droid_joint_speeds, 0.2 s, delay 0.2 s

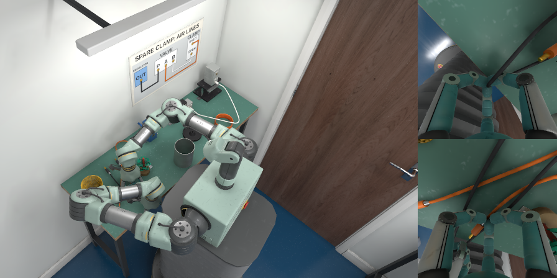R joints 90 7 -112 91 -108 80 -20, 442 30 824, -10 2 -99, -18 -98 -1, 5, tips 0 -11 133, 12 7 130, -3 5 132. L joints 86 19 -118 137 -151 91 84, 314 66 811, 14 -4 -99, 96 -24 15, 0, tips 0 8 132, 5 -3 130, -8 -5 133. Torso joints 355. Base. Camera -118 569 2188, 24 -58 -78, -83 -53 14

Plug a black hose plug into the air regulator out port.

[-0.01, -0.02, -0.06, 0.15, -0.22, -0.05, 0.23, 1.00, 0.000, 0.000, 0.000, 0.000, 0.000, 0.000, 0.000, 0.000, 0.000, 0.16, -0.03, 0.10, 0.20, -0.01, 0.18, 0.10, 1.00, 0.000, 0.000, 0.000, 0.000, 0.000, 0.000, 0.000, 0.000, 0.000, 0.000, 0.000, 0.000, 0.00]
